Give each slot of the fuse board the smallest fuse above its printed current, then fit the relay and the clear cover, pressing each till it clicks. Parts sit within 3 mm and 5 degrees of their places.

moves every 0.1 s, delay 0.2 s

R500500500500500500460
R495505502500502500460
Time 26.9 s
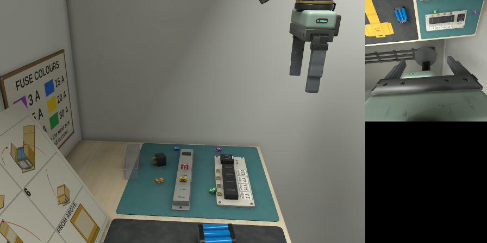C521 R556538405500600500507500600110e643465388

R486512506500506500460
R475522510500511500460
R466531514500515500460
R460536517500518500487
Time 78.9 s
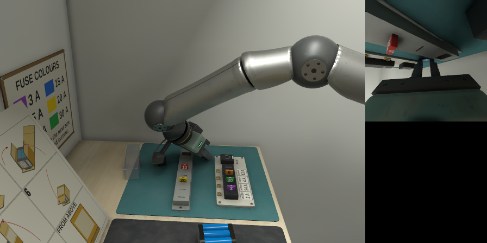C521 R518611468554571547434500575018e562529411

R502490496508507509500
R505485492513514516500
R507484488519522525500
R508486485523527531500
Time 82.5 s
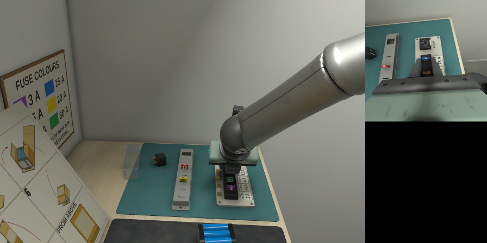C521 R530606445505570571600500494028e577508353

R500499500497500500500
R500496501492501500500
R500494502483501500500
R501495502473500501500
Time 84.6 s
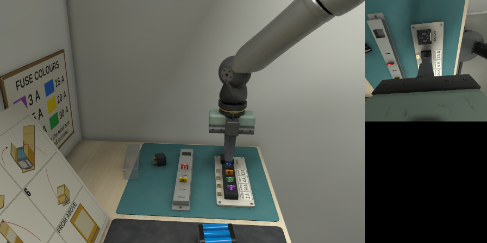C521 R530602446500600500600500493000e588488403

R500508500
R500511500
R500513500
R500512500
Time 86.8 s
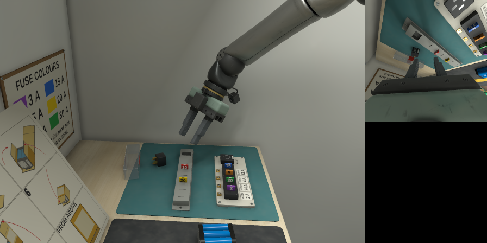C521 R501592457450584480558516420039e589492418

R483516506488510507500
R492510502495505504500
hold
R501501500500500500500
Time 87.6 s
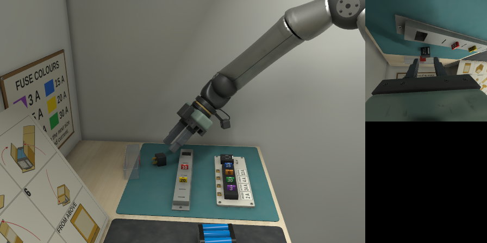C521 R490600461434571475535500406039e585504431

R488521496500498500500
R491522497
R495517498
R498510499
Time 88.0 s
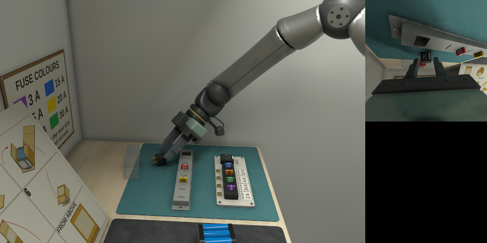C521 R486607460435571474538500407039e582509432

R500503500
hold
hold
R500501500500499500477
hold
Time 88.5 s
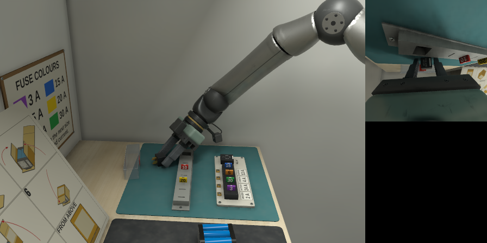C521 R485611459434571473537500407039e580512433

hold
hold
R503496501503499498500
R509486501509497495500
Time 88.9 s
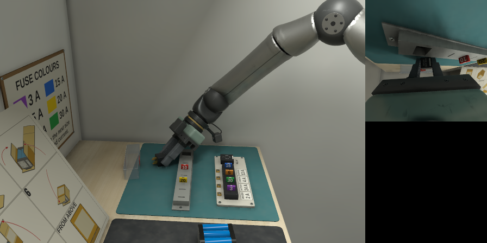C521 R485611459434570473538500408027e580512433

R517478500517492491500
R528476501526487486500
R534479503532484482500
R537484503533482480500
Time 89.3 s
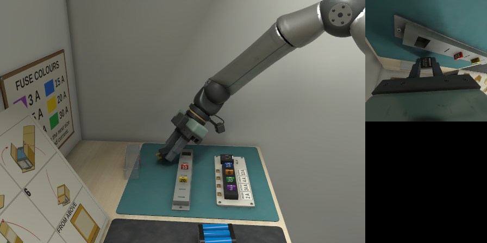C521 R489605459442579479544509411027e581506427

R537490503533481479500
R538493503533480478500
R538495503533480476500
R538497503532481476500
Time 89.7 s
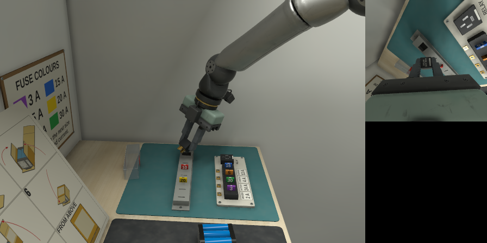C521 R505599460469594510571530437027e581495404

R537500503531482475500
R536504503530483474500
R529505502525486478500
R520506501517491485500
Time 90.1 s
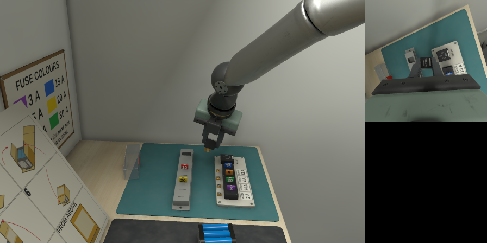C521 R522597461494587548595520475027e578497378

R512506501510496492500
R504503501504498497500
hold
hold
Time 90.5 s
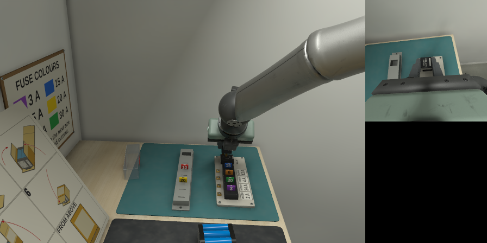C521 R531600462505571570600501493027e573508360

R500501499
R500502500
R501503500
R501504500
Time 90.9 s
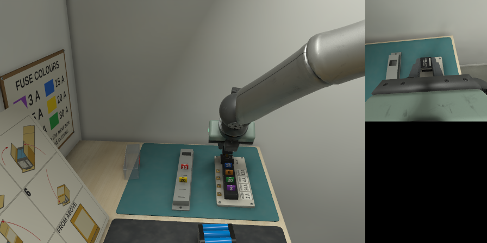C521 R532600462504571571600500493027e573509359

R500504500
R500504501
R500505501
hold
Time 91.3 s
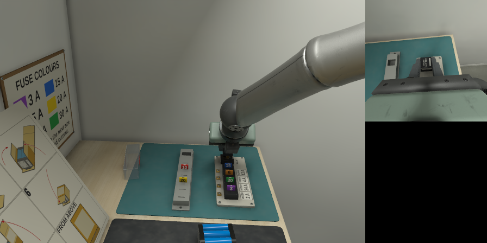C521 R532601462504571570600500493027e573509359

R500500500
R500499500
hold
hold
R500503500
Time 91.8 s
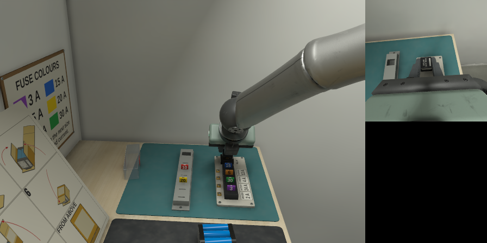C521 R532602462504571570600500494027e572510359

R500506500
R500509500
R500510501500500499500
R500511502
R500511502
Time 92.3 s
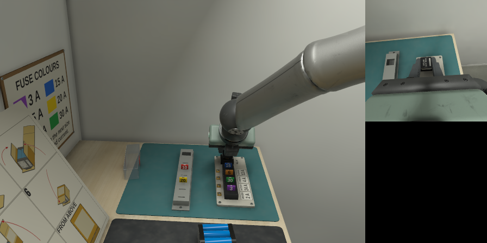C521 R532603462504570571600500493027e572511359

R501512503
hold
R501507502
R500501500
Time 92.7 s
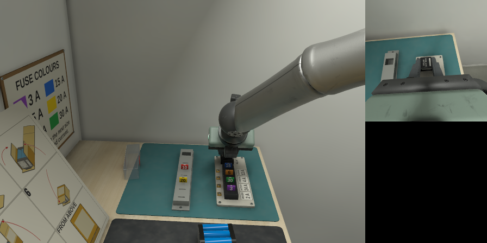C521 R532604462505570571600500494027e571512359

R501500500
R501499500
hold
hold
R501499500500501500526
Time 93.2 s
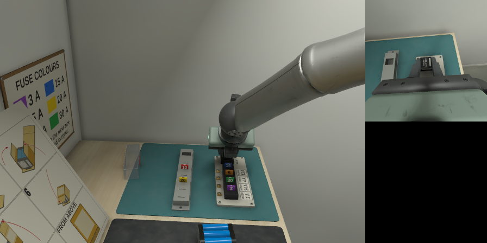C521 R532604462505571571600500494027e571512359

hold
R500499500500500500500
hold
R499496500
R499489499
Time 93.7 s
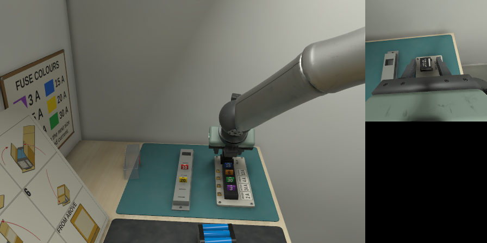C521 R532604462505571571600500493053e571511359

R490479498498499501500
R475469497495498502500
R462469496492497503500
R450478493489496503500
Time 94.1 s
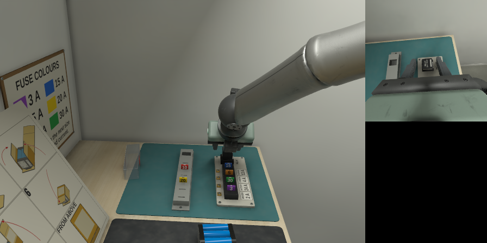C521 R530599462504571570600500494053e573508360

R442489492488495504500
R439497492488495505500
R439503492488495506500
R439508492487494506500
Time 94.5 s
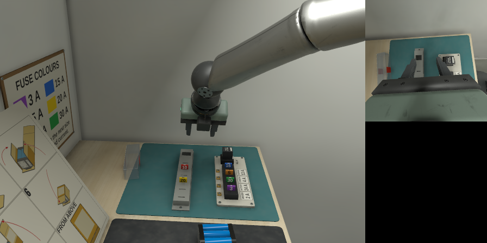C521 R509589459496581558600505499053e574502373

R440513492488494506500
R443519493489495506500
R453522493490495505500
R469521496493497503500
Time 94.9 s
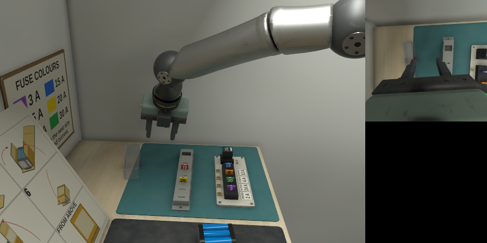C521 R482591456485589542599514505053e566512389

R484515498497498502500
R494508498
R499502499
hold
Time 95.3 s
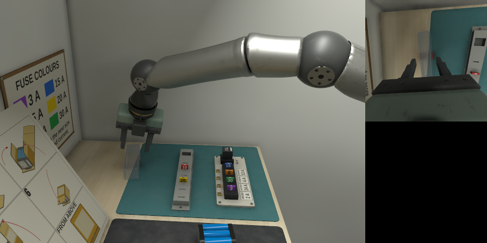C521 R467599455479592532598519508053e560526399

hold
hold
R498506503
R496513506
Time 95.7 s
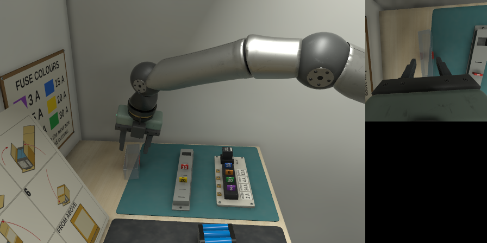C521 R467599455479592532598520509053e560526399

R496518507
R497518505
R498514502
R499508501
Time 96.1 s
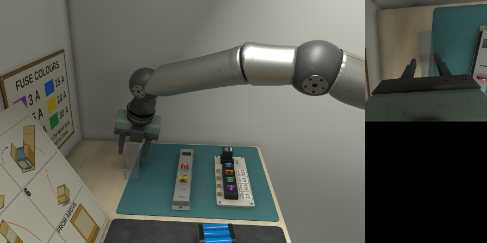C521 R466604457479592532598520508053e559531401

hold
R500501500
hold
hold
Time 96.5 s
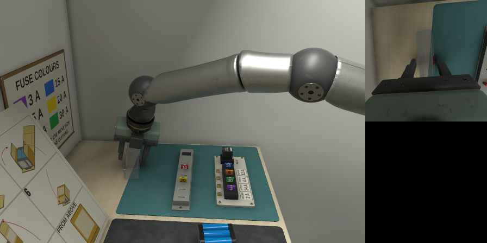C521 R465608457479592532598520508053e558534402

R500500500499501501483
hold
R500500500500500500500
hold
R501499500
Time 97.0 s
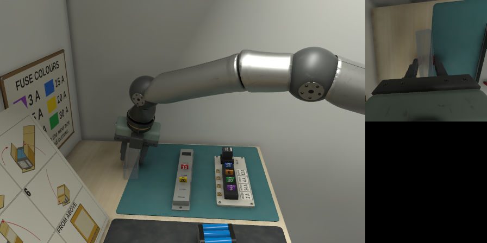C521 R465608457478592531598521507040e559533402

R509494497500500500494
R519486493500501501500
R535480487501503501500
R547479483501504500500
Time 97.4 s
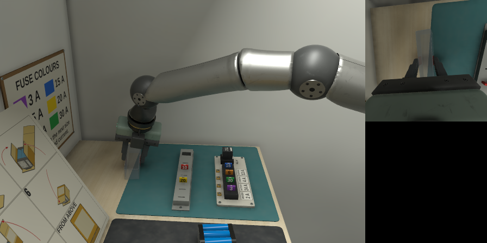C521 R467607457478592531598520508040e559530401

R553480480500504501500
R555483480500504501500
R556486481500504500500
R556489480500504500500
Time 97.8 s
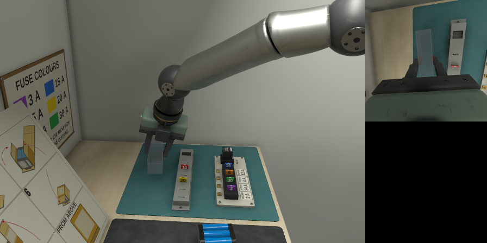C521 R485598449477592533597523503040e570507389

R556493480500504501500
R555496480500504501500
R550504482500504501500
R543511485500504500500
